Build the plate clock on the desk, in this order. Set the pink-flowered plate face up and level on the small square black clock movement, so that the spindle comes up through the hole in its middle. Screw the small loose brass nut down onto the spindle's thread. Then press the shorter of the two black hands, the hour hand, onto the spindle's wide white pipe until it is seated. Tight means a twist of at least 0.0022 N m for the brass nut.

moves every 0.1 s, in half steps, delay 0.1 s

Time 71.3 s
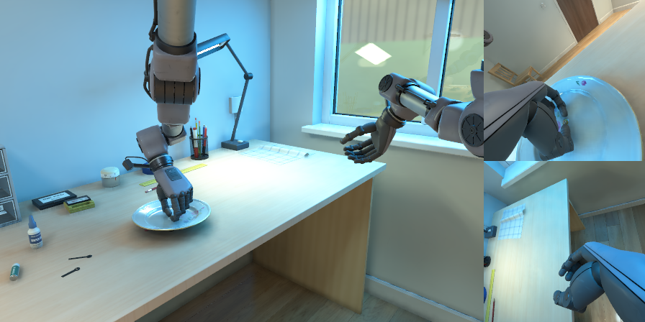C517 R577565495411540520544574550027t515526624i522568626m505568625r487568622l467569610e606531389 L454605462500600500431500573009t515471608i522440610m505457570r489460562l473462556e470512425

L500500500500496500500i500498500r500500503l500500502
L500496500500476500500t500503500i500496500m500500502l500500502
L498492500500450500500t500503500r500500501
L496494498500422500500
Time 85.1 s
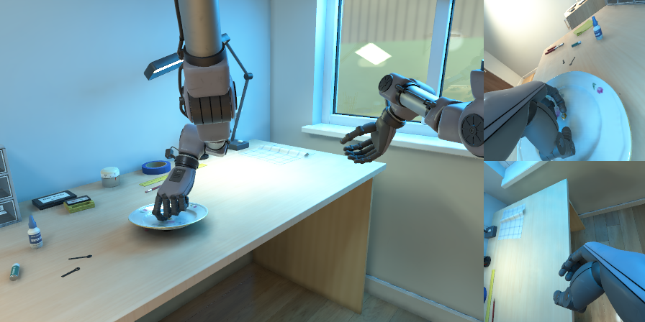C517 R577565495411540520544574550027t515526624i522568626m505568625r487568622l467569610e606531389 L454604461500600500536500593014t516474608i523434609m505457574r489460566l473462560e487520417

Li500499501
hold
hold
hold
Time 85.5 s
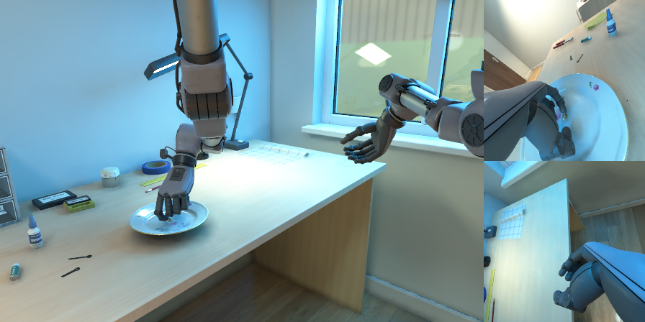C517 R577565495411540520544575550027t515526624i522568626m505568625r487568622l467569610e606531389 L454604461500600500529500596015t516474608i523433609m505457574r489460566l473462560e486519418

hold
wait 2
L499500496
L497500490
L496500485
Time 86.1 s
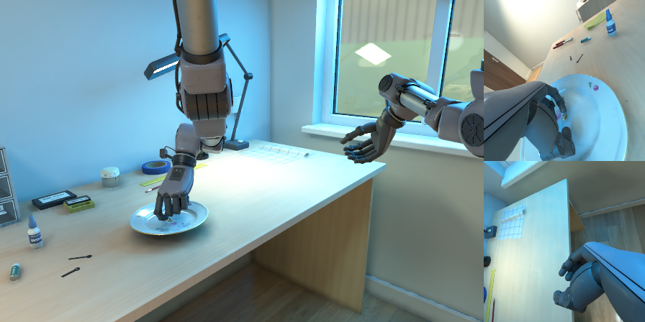C517 R577565495411540520544574550027t515526624i522568626m505568625r487568622l467569610e606531389 L454604461500600500529500596015t516474608i523433609m505457574r489460566l473462560e485519418

L496500483
L497500488
L499502492
L499500496
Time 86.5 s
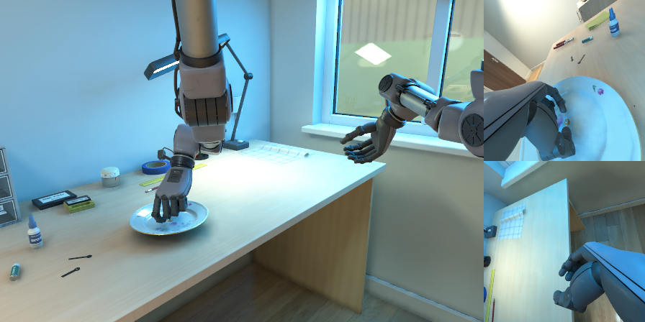C517 R577565495411540520544575550027t515526624i522568626m505568625r487568622l467569610e606531389 L454604458500600500529500596015t516474608i523433609m505457574r489460566l473462560e485521414

hold
hold
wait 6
L500506500500514500500t500497500i500503500
L500510500500528500500t500498500i500502500m500500499r500500499l500500499
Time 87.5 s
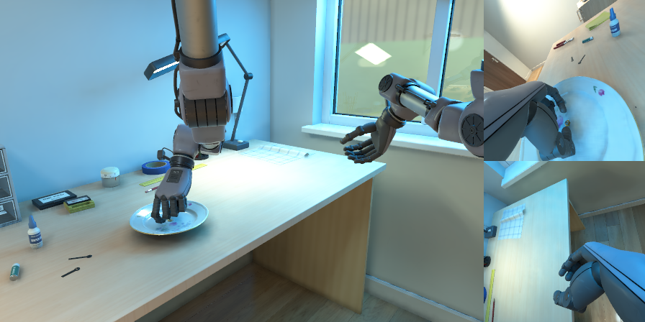C517 R577565495411540520544575550027t515526624i522568626m505568625r487568622l467569610e606531389 L453604458500600500529500596015t516474608i523433609m505457574r489460566l473462560e485522413

L500510498500522500500t500499500i500501500m500500501r500500499l500500499
L500506500500510500500t500497500i500503500m500500501r500500501l500500501
Li500505500r500500501l500500501
L500500502t500496500
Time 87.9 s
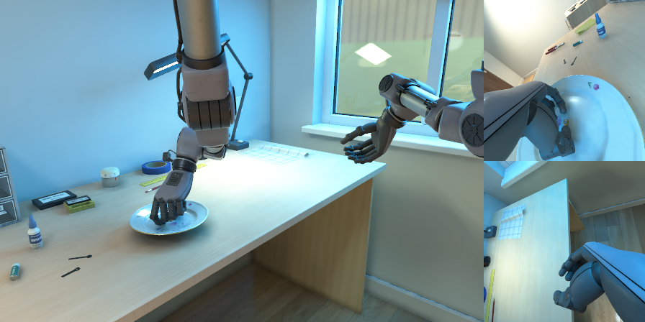C517 R577565495411540520544575550027t515526624i522568626m505568625r487568622l467569610e606531389 L453605457500600500542500591011t516472608i522436609m505457575r489460566l473462559e487522412

Lt500497500i500505500
Lt500497500i500505500m500500499
Li500505500
Lt500497500i500505500
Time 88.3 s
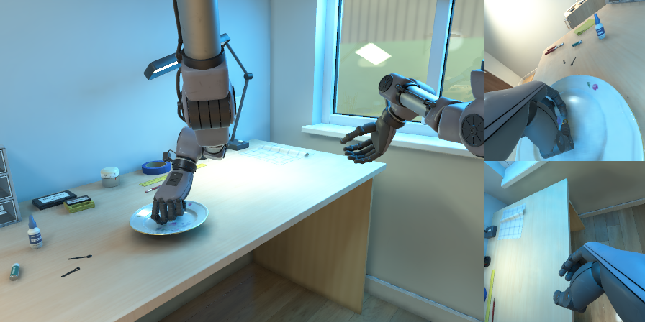C517 R577565495411540520544575550027t515526624i522568626m505568625r487568622l467569610e606531389 L453605458500600500542500591004t516468608i522442609m505457575r489460566l473462560e487522412

Lt500496500i500505500
Lt500496500i500505500
Lt500500499i500501499
L502502500500502500500t501499499i500501498m500500499r500500498l500500498
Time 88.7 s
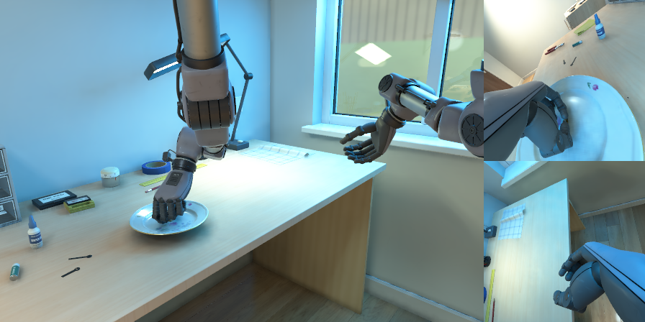C517 R577565495411540520544575550027t515526624i522568626m505568625r487568622l467569610e606531389 L453605458500600500542500591000t515466609i521446610m505457574r489460566l473462560e487522412

L502502500500516500500m500500498r500500497
L500500500500532500500t500499500m500500497l500500498
L500500498500548500500i500503499r500500498l500499498
L498502498500562500500
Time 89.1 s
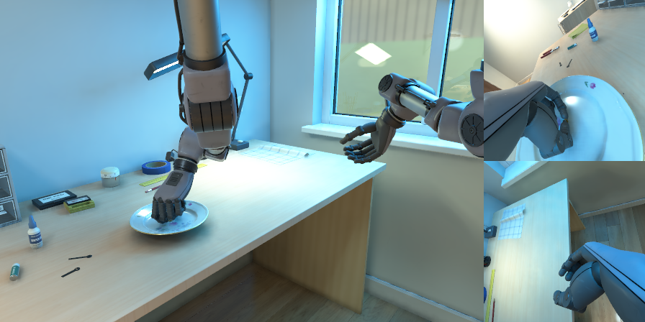C517 R577565495411540520544575550027t515526624i522568626m505568625r487568622l467569610e606531389 L453605458500600500552500585000t516466608i521446609m505457572r489460564l473462558e489523410

L500502498500568500500m500500499
L500502498500568500500i500502499
L500502498502570500500t500498499
L498502498502572500500
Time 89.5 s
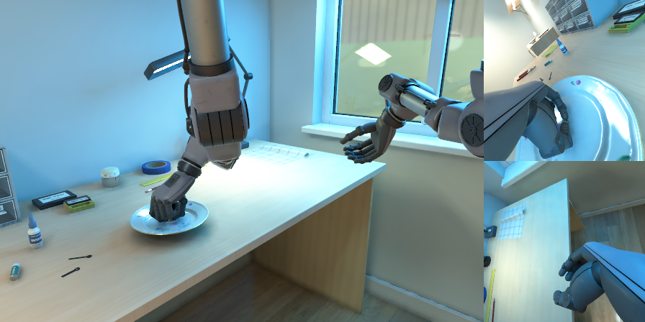C517 R577565495411540520544575550027t515526624i522568626m505568625r487568622l467569610e606531389 L453605458501600499585500553000t515466608i521447609m505457570r489460563l473462556e493528398

L500502498502570502500
L500502500502568502500
L500502500500568500500
L498502500500570500500
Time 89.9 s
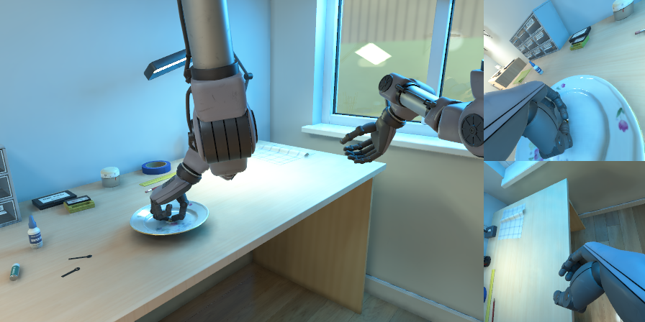C517 R577565495411540520544575550027t515526624i522568626m505568625r487568622l467569610e606531389 L453605458500600500600500505000t515466608i521447609m505457570r489460563l473462556e495530384

L498502500502570500500
L498500498502570500500
L498500498500570500500
L498502500500568498500
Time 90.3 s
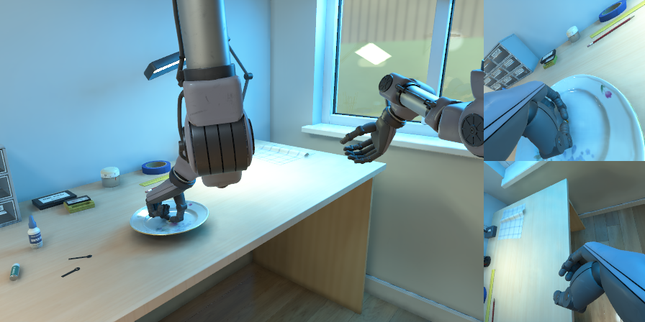C517 R577565495411540520544575550027t515526624i522568626m505568625r487568622l467569610e606531389 L453605458500600500590500456000t515466608i521447609m505457570r489460563l473462556e493531372

L498502502502570498500
L498500502502570500500
L498500502500570500500
L498500502500570498500
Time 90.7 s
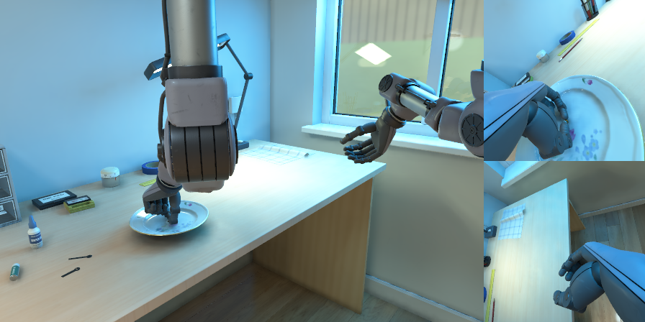C517 R577565495411540520544575550027t515526624i522568626m505568625r487568622l467569610e606531389 L452605458500600500558500418000t515466608i521447609m505457570r489460563l473462556e487531364

L498500502500570498500
L500500500502570498500
L500500502500568498500
L500502502500568498500
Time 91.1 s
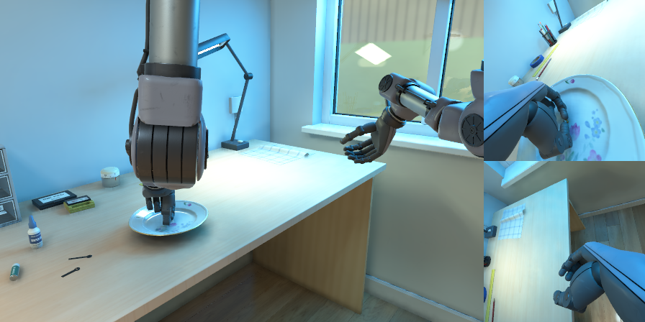C517 R577565495411540520544575550027t515526624i522568626m505568625r487568622l467569610e606531389 L452605458500600500511500401000t515466608i521447609m505457570r489460563l473462556e477530362

L500500502500570498500
L500500500500570498500
L500500500500572498500
L500500502500570498500
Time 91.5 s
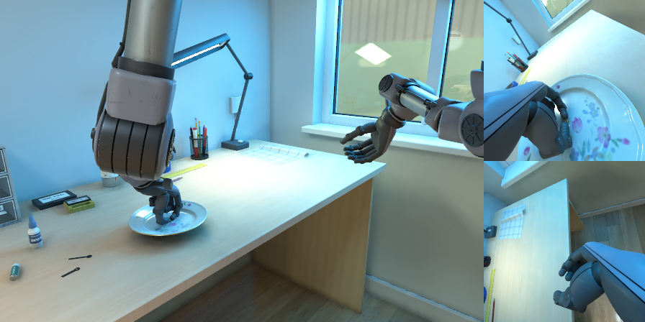C517 R577565495411540520544575550027t515526624i522568626m505568625r487568622l467569610e606531389 L453606459500600500462500408000t515466608i521447609m505457570r489460563l473462556e465528366

L500500502498570500500
L502500502498570500500
L502500500498572498500
L500500500498570498500
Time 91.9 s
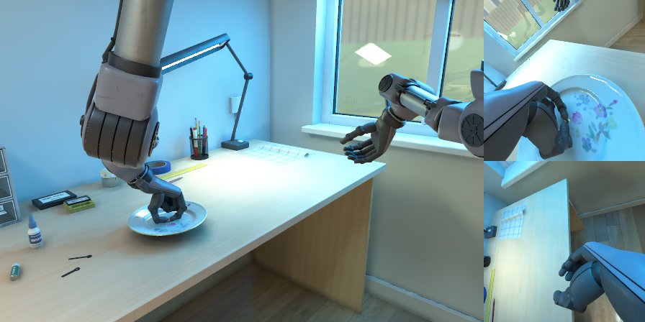C517 R577565495411540520544574550027t515526624i522568626m505568625r487568622l467569610e606531389 L453606459499600500422500438000t515466608i521447609m505457570r489460563l473462556e458527376

L500500500498570498500
L502500500498570500500
L502500500498572500500
L502500500498570500500
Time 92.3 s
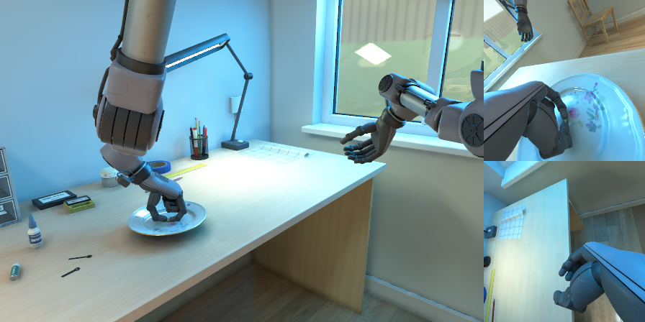C517 R577565495411540520544574550027t515526624i522568626m505568625r487568622l467569610e606531389 L453606459500600501401500484000t515466608i521447609m505457570r489460563l473462556e458525391

L502500500498570500500
L502500500498568500500
L502500500498570500500
L502500500498568500500
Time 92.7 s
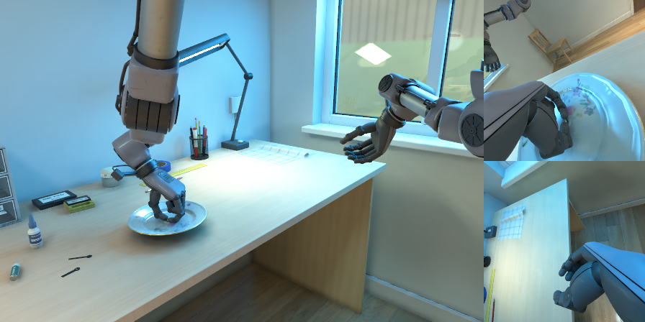C517 R577565495411540521544574550027t515526624i522568626m505568625r487568622l467569610e606531389 L453606458500600501406500533000t515466608i521447609m505457570r489460563l473462556e463521407

L502500500500560500500
L502500500500548500500
L502502498498530502500
hold
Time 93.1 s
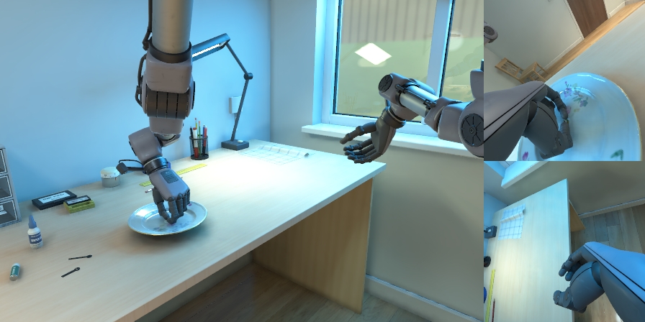C517 R577565495411540520544574550027t515526624i522568626m505568625r487568622l467569610e606531389 L453605458501600501428500569000t515467608i521446609m505457570r489460563l473462556e468517417

L500502500
hold
hold
L500500500500500500500
